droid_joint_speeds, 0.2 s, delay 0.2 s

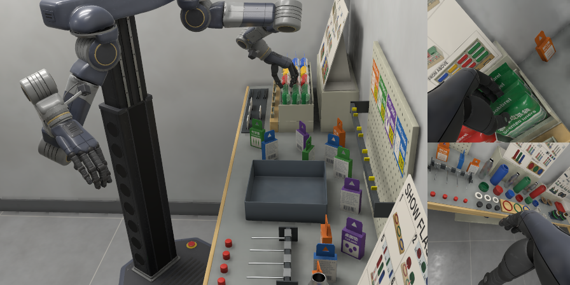R joints 104 37 -41 120 62 -109 -22, 290 -445 1109, 0 -1 -100, 100 0 0, 96, tips 15 -12 123, 21 106 124, 4 106 125, -13 107 122, -28 104 102. L joints 32 84 124 114 -32 -93 -134, 231 514 980, 15 8 -99, -87 -46 -17, 25, tips 15 -28 124, 21 -67 125, 4 -68 125, -13 -68 121, -28 -70 109. Torso joints 697. Base. Camera 1200 -979 1708, -60 64 -48, 76 64 -9

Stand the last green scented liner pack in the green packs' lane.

[0.00, 0.00, 0.00, 0.00, 0.00, 0.00, 0.00, 0.00, 0.000, 0.000, 0.000, 0.000, 0.000, 0.000, 0.000, 0.000, 0.000, 0.000, 0.000, 0.000, 0.000, 0.000, 0.000, 0.03, -0.19, 0.13, -0.18, 0.17, 0.07, -0.05, 0.74, 0.000, 0.000, 0.000, 0.000, 0.000, 0.000, 0.000, 0.000, 0.000, 0.000, 0.000, 0.000, 0.000, 0.000, 0.000, 0.000, 0.000, 0.000, 0.00]
